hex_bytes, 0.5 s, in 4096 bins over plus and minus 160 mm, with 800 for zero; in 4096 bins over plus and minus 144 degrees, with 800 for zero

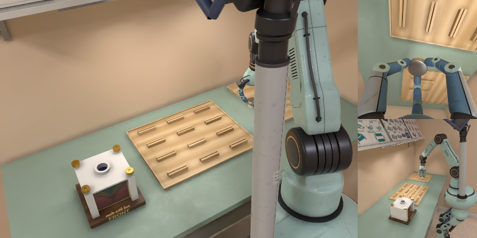R 271 727 1015, 0 100 1, -17 -1 99, 37, tips 0 -25 146, 23 13 146, -24 14 146. Base. Camera 876, -2 62 78, 100 4 0

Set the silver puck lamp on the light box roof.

E205987748028016F5D88800800800800800800800800800800800800
